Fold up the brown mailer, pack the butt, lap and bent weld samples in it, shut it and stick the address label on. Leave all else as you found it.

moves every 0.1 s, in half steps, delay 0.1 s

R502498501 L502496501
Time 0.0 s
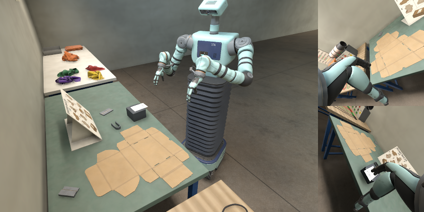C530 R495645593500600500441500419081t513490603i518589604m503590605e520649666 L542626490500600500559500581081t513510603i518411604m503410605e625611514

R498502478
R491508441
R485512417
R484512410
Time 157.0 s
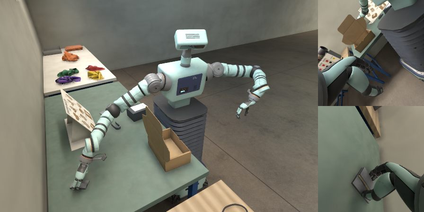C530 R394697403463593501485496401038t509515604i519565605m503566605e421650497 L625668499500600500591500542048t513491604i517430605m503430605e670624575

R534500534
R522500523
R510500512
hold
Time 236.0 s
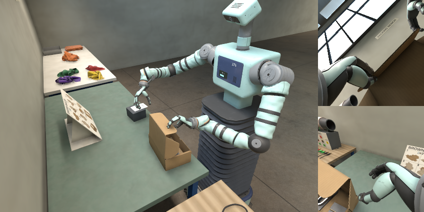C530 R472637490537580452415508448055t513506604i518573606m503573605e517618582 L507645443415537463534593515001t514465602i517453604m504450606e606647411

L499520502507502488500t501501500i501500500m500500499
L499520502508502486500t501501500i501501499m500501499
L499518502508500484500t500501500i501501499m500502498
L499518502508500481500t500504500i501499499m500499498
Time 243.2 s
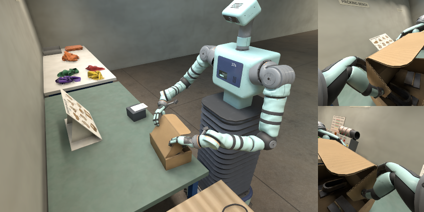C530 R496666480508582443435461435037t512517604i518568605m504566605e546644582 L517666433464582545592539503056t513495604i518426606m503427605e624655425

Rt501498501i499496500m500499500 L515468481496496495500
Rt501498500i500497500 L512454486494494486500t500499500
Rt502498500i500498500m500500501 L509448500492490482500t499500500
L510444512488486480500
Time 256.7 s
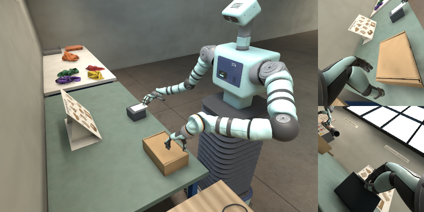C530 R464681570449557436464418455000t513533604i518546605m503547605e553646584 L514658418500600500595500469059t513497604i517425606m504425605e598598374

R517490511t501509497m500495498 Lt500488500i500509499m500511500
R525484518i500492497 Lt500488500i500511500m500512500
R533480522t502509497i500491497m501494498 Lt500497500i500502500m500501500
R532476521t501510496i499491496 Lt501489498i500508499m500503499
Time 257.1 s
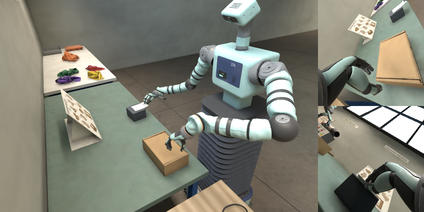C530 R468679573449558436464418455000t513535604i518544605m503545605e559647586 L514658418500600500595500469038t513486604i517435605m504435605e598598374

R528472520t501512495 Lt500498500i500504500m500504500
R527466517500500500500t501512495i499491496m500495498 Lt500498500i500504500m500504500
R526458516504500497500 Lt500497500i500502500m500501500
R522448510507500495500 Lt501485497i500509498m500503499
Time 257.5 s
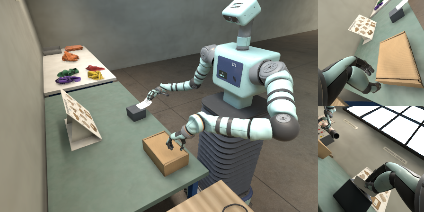C530 R474673576449558437463419455000t513536603i517544604m503544605e565648589 L514658419500600500595500469031t513482604i517439605m504438605e598598374

R516438500511500492500 Lt500499500i500501500m500501500
R514438482512500490500 Lt499505501i500498501
R512444461513502489500 Li500495501
R511454440512502490500
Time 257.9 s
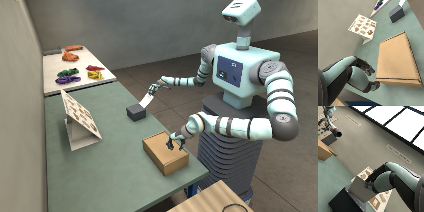C530 R477661575454568443457426448000t513536603i517544605m503544605e574646594 L514658419500600500595500469027t513480604i517440605m504439605e598598374

R512466422510502494500
R512474409507504495500
R513480403506504494500
R515482399505504496500
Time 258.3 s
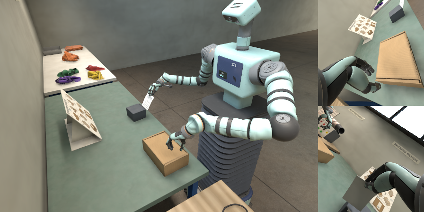C530 R479655557456575450451434444000t513536603i517544605m503544605e579646595 L514658418500600500595500469031t512482604i517439605m504439605e598598374

R515484399504506497500e501518469
R513484398505506496500e495522459
R513482398505504496500e489526449
R515482399505504496500e487528434
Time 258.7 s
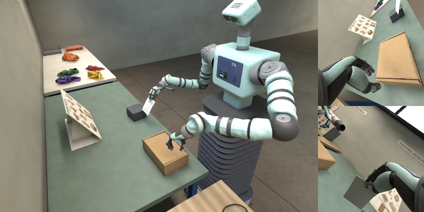C530 R481652534457578454446437444000t513536603i517544605m503544605e579649589 L514658418500600500595500469031t512482604i517439605m504439605e598598374

R515484399504504497500e490530422
R517486400503504499500e490522429
R521490400e490512451
R527492403496500503500e490506472
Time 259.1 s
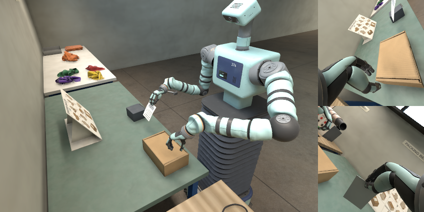C530 R484649512457580458443440444000t513536603i517544605m503544605e577655573 L514658418500600500595500469031t512482604i517439605m504439605e598598374

R529496407493500505500e493504478
R534502407491498509500e497504480
R536502406489496512500e500504479
R537504409487496511500e500504475
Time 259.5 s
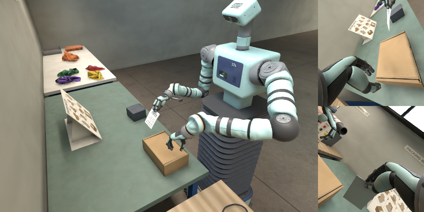C530 R490649490453575453447434447000t513536603i517544605m503544605e575656567 L514658418500600500595500469031t512482604i517439605m504439605e598598374

R537506409487496511500e507504461
R538504407487496511500
R538504407487496511500
R536504411489496512500
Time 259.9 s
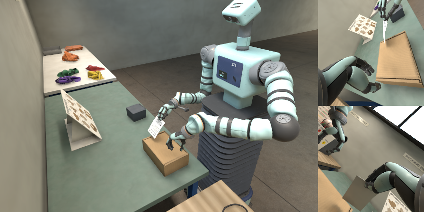C530 R497650468449566445454425452000t513536603i517544605m503544605e578657557 L514658418500600500595500469031t512482604i517439605m504439605e598598374

R534502416489496512500e509498448
R526502434491496509500e498498465
R515500467494498503500e499498481
R506498492
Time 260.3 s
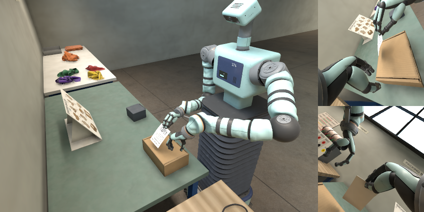C530 R504651451445558440461418457000t513536603i517544605m503544605e581657544 L514658418500600500595500469031t512482604i517439605m504439605e598598374

R502498501
hold
hold
Rm501495497
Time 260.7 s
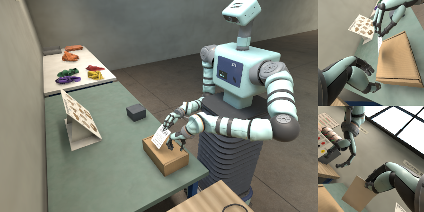C530 R504651451445558439461418457000t513536603i517544605m503544605e581657544 L514658418500600500595500469031t512482604i517439605m504439605e598598374

hold
hold
R500496504 L500498504
R499498506
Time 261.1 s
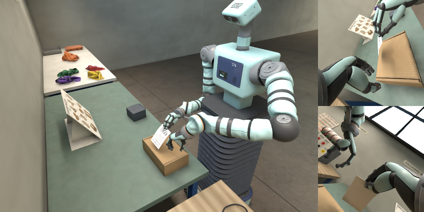C530 R504651451445558439461418457000t513536603i517544605m504544605e581657544 L514658418500600500595500469031t512482604i517439605m504439605e598598374

R500498504
L501496503
hold
hold
Re484502512
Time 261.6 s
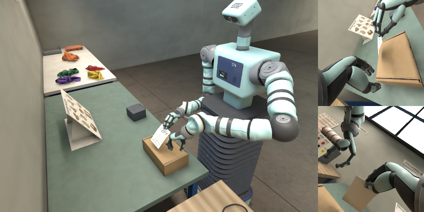C530 R503651451445558439461418457000t513536603i517544605m504544605e581657544 L514658418500600500595500469031t512482604i517439605m504439605e598598374

Re470502522
Re464502524
Re459500526
Re453498529
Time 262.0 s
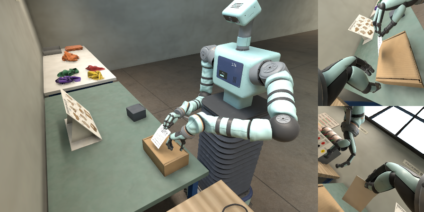C530 R503651451445558440461418457000t513536603i517544605m504544605e576657548 L514658418500600500595500469031t512482604i517439605m504439605e598598374

Re445494532
Re435490533
R501498503498500499500e431486531
R501504503491504495500e468494513
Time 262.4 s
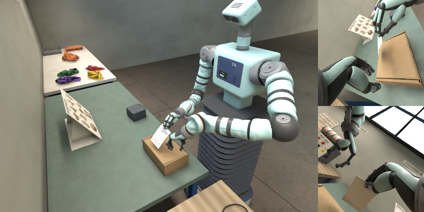C530 R503651451445557440461418457000t513536603i517544605m504544605e564656555 L514658418500600500595500469031t512482604i517439605m504439605e598598374

R502512501484508492500e510504494
R504516500484508492500e525506486
R504520500486508492500e522504489
R504526502491506495500e504500497
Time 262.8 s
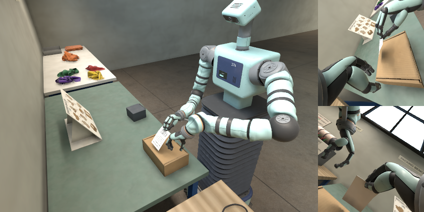C530 R504655451444554437455417468000t513536603i517544605m504544605e563656556 L514658418500600500595500469031t512482604i517439605m504439605e598598374

R504532505496502498500e488498505
R511532508e488498514
R521534516e500500518 L495498509
R526534519 L472498535500508500500
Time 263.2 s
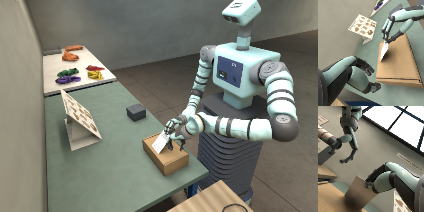C530 R505662452444553436453416471000t513536603i517544605m504544605e563656557 L514658419500600500595500469031t512482604i517439605m504439605e598598374

R525536518 L447498560500516500500
R518538514 L434500573500520500500
R512534511 L431502574499520502500
R510528507 L439508567499518502500
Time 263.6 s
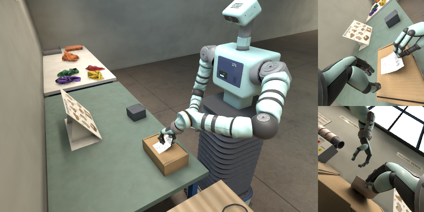C530 R510671455444553436453416471000t513536603i517544605m504544605e565656560 L502659431500600501591500458031t512482604i517439605m504439605e586600381

R509524505 L451514558499514502500
R507518504 L467526541499510502500
R505512503 L480536525499506502500
L491544513
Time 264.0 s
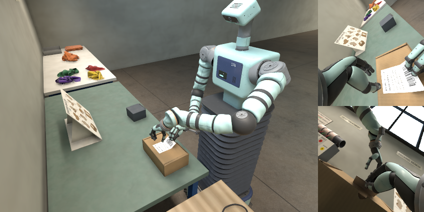C530 R511676456444553436453416472000t513536603i517544604m504544605e565656560 L492665443501600500586499449031t512482604i517439605m504439605e573606394

R503500499 L497546505
R503498499 L502542501
L503536499
L502528501
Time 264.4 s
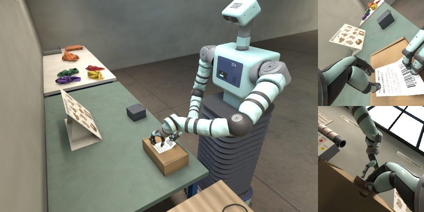C530 R511677456444553436453416471000t512535604i517544604m504544605e565656560 L491674444500600500586500449031t512482604i517439605m504439605e572610396

L503522499
L502510501
L502502501
L502500501500502500500
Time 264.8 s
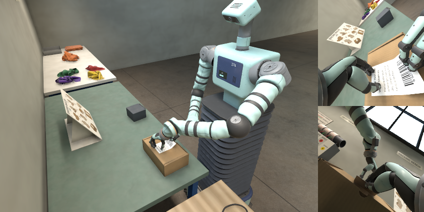C530 R511677456444553436453416471000t512535604i517543604m504544605e565656560 L491678444500600500586500449030t512482604i517439605m504439605e573613398

Lm500499501
hold
Rt501509497i500493497m500496498 Lt501500500i501499501
Rt500503499i500498499m500499499
Rt500499500i500501500m500501500
